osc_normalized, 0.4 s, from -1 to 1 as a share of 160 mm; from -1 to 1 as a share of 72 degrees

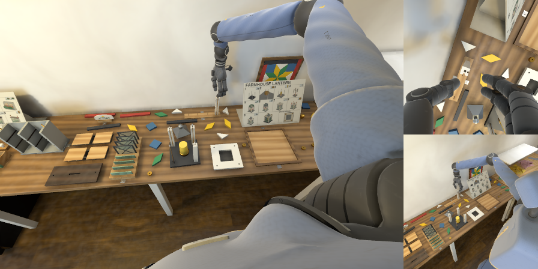R 917 -500 230, -1 1 -100, -100 2 1, 45, tips 0 -34 177, 15 33 178, -15 34 178. Base. Camera 129 -40 894, 58 -26 -77, -40 -91 0

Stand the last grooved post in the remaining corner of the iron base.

[0.092, -0.087, -0.133, -0.002, 0.001, -0.002, 0.40, 0.000, 0.000, 0.000, 0.000, 0.000, 0.000, 0.000, 0.000, 0.000, -0.001, 0.000, -0.001]
